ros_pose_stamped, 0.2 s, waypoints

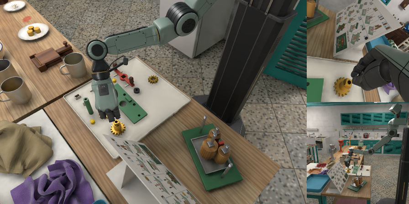R 732 5 119, 0 0 -100, 41 91 0, 0, tips 20 50 148, 30 63 150, 8 61 150, -13 49 73. Base. Camera 885 490 823, -36 -50 -79, -81 58 0
pose: {position: {x: 0.7324, y: 0.0054, z: 0.1191}, orientation: {x: 0.208, y: 0.978, z: 0.001, w: 0.000}}
gripper: {position: 0.0000}
thumb: {thumb_x: 0.0197, thumb_y: 0.0502, thumb_z: 0.1484}
index: {index_x: 0.0303, index_y: 0.0629, index_z: 0.1501}
middle: {middle_x: 0.0081, middle_y: 0.0614, middle_z: 0.1497}
ring: {ring_x: -0.0133, ring_y: 0.0491, ring_z: 0.0734}
base: {forward: 0.0000, left: 0.0000, turn_left: 0.000}

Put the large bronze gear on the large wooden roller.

pose: {position: {x: 0.7325, y: 0.0053, z: 0.1010}, orientation: {x: 0.211, y: 0.977, z: 0.000, w: 0.001}}
gripper: {position: 0.0003}
thumb: {thumb_x: 0.0199, thumb_y: 0.0525, thumb_z: 0.1470}
index: {index_x: 0.0306, index_y: 0.0613, index_z: 0.1493}
middle: {middle_x: 0.0078, middle_y: 0.0597, middle_z: 0.1485}
ring: {ring_x: -0.0133, ring_y: 0.0491, ring_z: 0.0735}
base: {forward: 0.0002, left: 0.0000, turn_left: -0.001}
